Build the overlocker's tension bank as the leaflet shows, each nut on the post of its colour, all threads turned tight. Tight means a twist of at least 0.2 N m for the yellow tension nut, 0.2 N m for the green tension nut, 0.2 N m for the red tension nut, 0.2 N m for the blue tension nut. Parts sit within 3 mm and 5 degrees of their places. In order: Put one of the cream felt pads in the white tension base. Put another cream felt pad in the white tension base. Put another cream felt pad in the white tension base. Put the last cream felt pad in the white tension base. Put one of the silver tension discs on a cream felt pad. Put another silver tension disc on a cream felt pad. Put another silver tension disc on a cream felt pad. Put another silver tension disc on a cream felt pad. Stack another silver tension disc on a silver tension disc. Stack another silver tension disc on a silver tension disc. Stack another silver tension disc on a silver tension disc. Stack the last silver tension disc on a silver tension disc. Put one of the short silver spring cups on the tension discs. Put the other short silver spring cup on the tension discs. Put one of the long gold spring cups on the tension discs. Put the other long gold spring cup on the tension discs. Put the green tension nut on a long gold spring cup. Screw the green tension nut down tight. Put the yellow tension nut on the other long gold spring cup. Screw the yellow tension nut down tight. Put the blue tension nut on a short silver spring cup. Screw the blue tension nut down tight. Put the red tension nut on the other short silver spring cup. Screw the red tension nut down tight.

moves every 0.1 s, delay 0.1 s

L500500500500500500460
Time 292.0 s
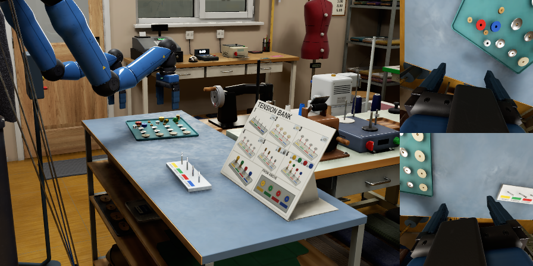C518 R467622720500600500564500423094e418587662 L401642799500600500564500423094e347589741

L500499500500500500460
L500497500500500499460
L499492497501499498500
L497486492502497498467
L495481481503493498500
L491478470503487497500
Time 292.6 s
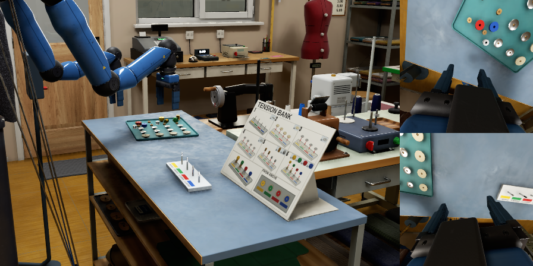C518 R467622720500600500564500424094e418587662 L400638798502600502566500425051e345590739

L487477460502483496500
L486477453501481495500
L485479451500481495500
L485482453500481495500
L487487458499481495500
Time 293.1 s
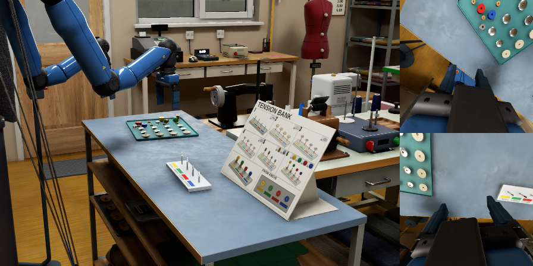C518 R467622720500600500564500423094e418587662 L394626776509599508585496448047e333596723

L489492464498482496500
L492496472498486497500
L495500481498492498500
L497502490498496500500
L498503496
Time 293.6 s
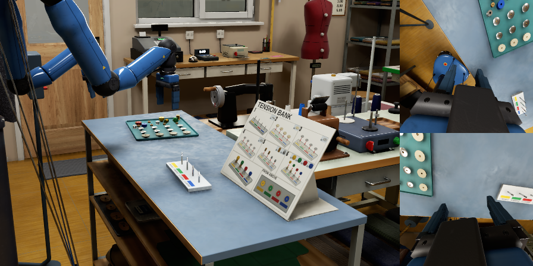C518 R467622720500600500564500424094e418587662 L389622758513599509596489474047e321598713

hold
hold
hold
B500500497
B500500490
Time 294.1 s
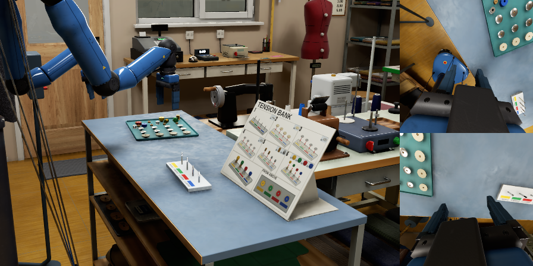C518 R467622720500600500564500423094e418587662 L389623757513599508596490475047e321598712

B500499481
B500499471
B501498461
B501498452
B500498445
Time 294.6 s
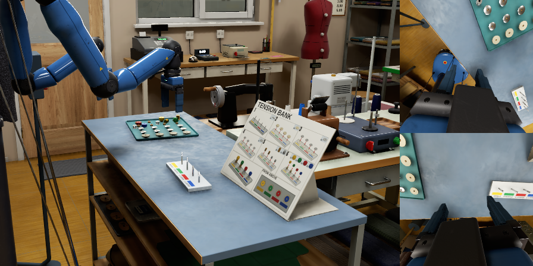C518 R474622705500600500556500417094e418587655 L400623751514599507593490465047e326598713

B500498438
B501497433
B501497428
B500497424
B500497421
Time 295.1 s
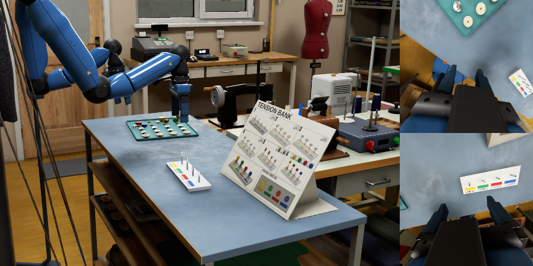C518 R483622669500600500533500406094e416587635 L423623732515599503581490443047e341598714

B501497421
B501498421
R499499500 B500498422
B500497425
B501497430
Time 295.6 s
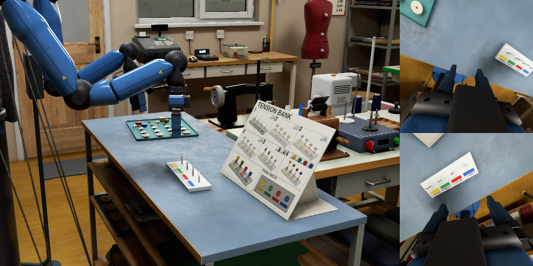C518 R481622624500600500503500400094e407587612 L442623702515599499561490421047e359598709

B501498435
B500498440
B500498448
B501498456
B501499464
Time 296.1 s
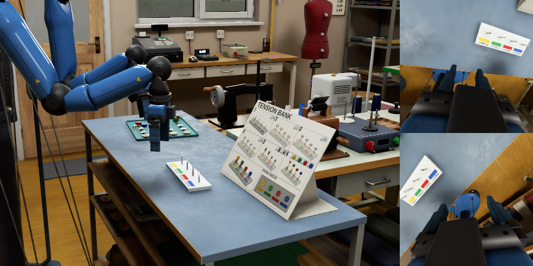C518 R470622592500600500481500402094e395587596 L451623677514599495541490409047e372598702

B500499474
B500499484
hold
hold
hold
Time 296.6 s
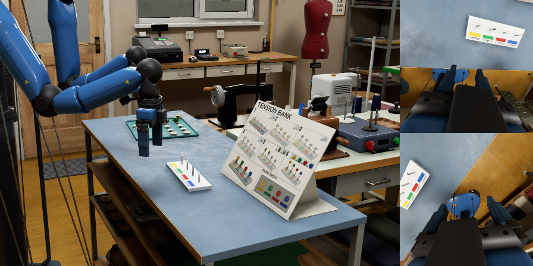C518 R466622582500600500474500403094e390587590 L452623668514599494535490407047e376598699

hold
hold
hold
hold
R500504500e500504500 L500504500e500504500
R500511500e500512500 L500511500e500512500
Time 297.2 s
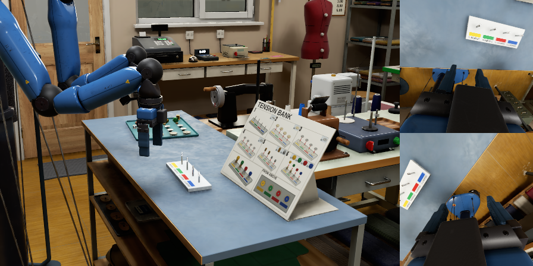C518 R466622583500600500474500403094e390587591 L452623669514599494535490407047e376598699

R500519500e500519500 L500519500e500519500
R500524500e499522500 L500524500e499521501
R500526500e498522500 L500526500e497521501
R500523500e499521500 L500523500e499520501
R500520500e500520500 L500520500e500520500
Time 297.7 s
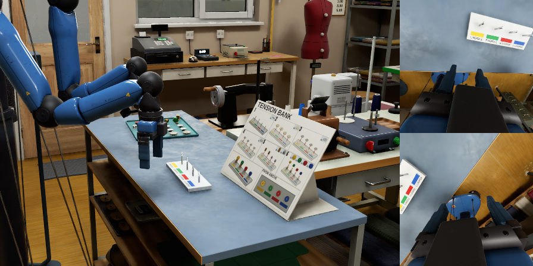C518 R466633583500600500474500403094e390596591 L452634669514599494535490407047e376607699

R500518500e500520500 L499518500e500520500
R499518500e500520500 L499519500e500520500
R500519500e500520500 L500519500e500520500
R500517500e501520500 L500517500e501520500
R500511500e502517500 L500511500e503518499
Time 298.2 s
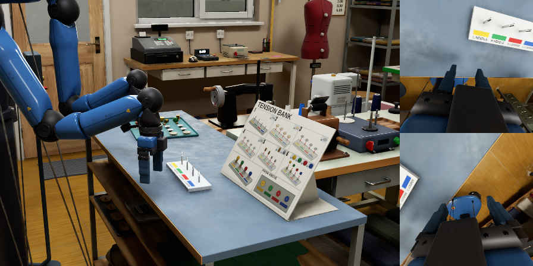C518 R466644583500600500474500403094e390607591 L452645669514599494535490407047e376618699

hold
hold
hold
hold
hold
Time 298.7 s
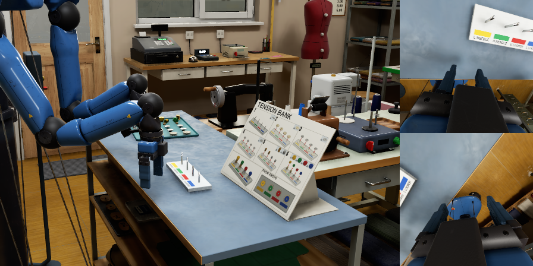C518 R466646583500600500474500403094e390612591 L452648669514599494535490407047e376623699

L500499501
L500498503500500499500
L501497511
L501497523499499499500
L501499537499495500500
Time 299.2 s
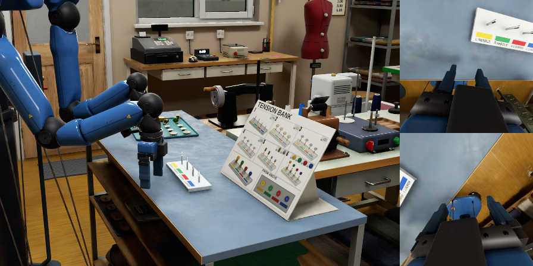C518 R466647582500600500474500403094e390612591 L453647672515599494535489407047e376623699

L501502549500491500500
L501504558500486501500
L501506562499482502500
L502506564500479502500
L502507564500478502500
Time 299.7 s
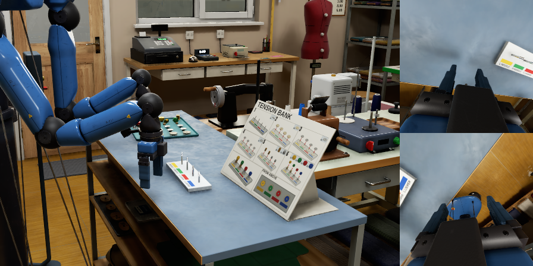C518 R466647583500600500474500403094e390612591 L453648701515599495556488418047e371623699

L502507564501478503500
L502507565501478503500
L502506565501478503500
L502506564501478504500
L502506562501478505500
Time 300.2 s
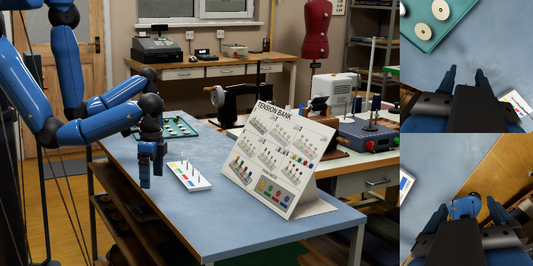C518 R466647583500600500474500403094e390612591 L453652737510599500585491448047e380623702

L501506560501479505500
L500507553500484505500
L500508544500489504500
L501508531500493503500
L500508519500497502500
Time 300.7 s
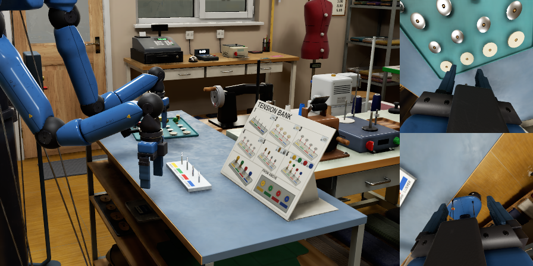C518 R466647583500600500474500403094e390612591 L453656765501600500597499475047e393620714

L500506509
L500504502
hold
hold
hold
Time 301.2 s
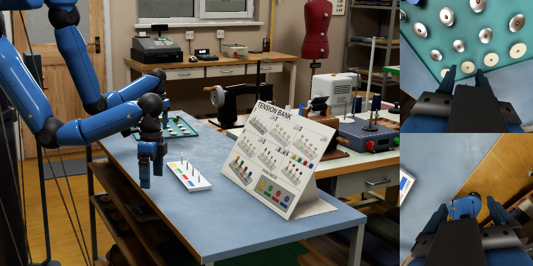C518 R466647583500600500474500403094e390612591 L453659768500600500597500477047e395619717

L501502499
L501504499
L501509498
L502514497
L502514498
L501511499
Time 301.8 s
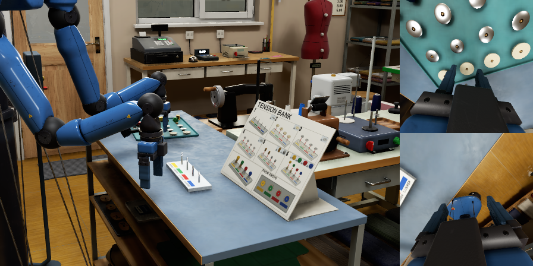C518 R466647583500600500474500403094e390612591 L454663767500600500597500476047e394619716

L500507500
L500504500500500500483
hold
hold
hold
